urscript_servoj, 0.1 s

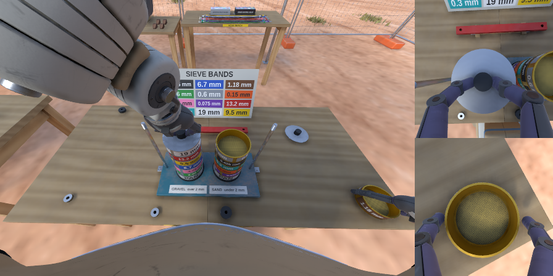R joints 104 120 -118 121 -56 -26 -156, 212 -591 30, 34 -20 -92, -50 -87 1, 120, tips 0 -68 147, 0 68 147. L joints 140 2 -102 126 -67 13 -56, 332 76 250, 40 0 -92, 0 -100 0, 21, tips 0 18 145, 0 -20 146. Torso joints 469. Base. Camera 96 -2 545, 60 1 -80, 2 -100 0
servoj([1.8080, 2.0876, -2.0634, 2.1151, -0.9705, -0.4477, -2.7291]) # right
rq_move(13) # right
set_thumb([0.000, -0.068, 0.147]) # right
set_index([0.000, 0.068, 0.147]) # right
servoj([2.4397, 0.0394, -1.7756, 2.1967, -1.1718, 0.2354, -0.9819]) # left
rq_move(212) # left
set_thumb([0.000, 0.018, 0.145]) # left
set_index([0.000, -0.020, 0.146]) # left
set_torso([0.469])
set_base([0.000, 0.000, 0.0000])

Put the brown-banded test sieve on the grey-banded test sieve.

servoj([1.8077, 2.0877, -2.0655, 2.1136, -0.9671, -0.4474, -2.7320]) # right
rq_move(29) # right
set_thumb([0.000, -0.064, 0.147]) # right
set_index([0.000, 0.064, 0.147]) # right
servoj([2.4382, 0.0388, -1.7768, 2.1960, -1.1713, 0.2333, -0.9824]) # left
rq_move(240) # left
set_thumb([0.000, 0.017, 0.145]) # left
set_index([0.000, -0.019, 0.146]) # left
